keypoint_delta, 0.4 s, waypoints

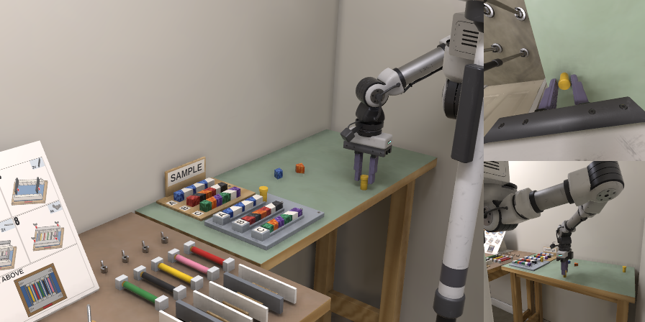R 322 667 1617, 0 100 0, -82 0 57, 26. Base. Camera 701, 0 36 93, 100 -1 0

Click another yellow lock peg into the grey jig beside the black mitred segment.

R501500500492499504506499495 B500501500
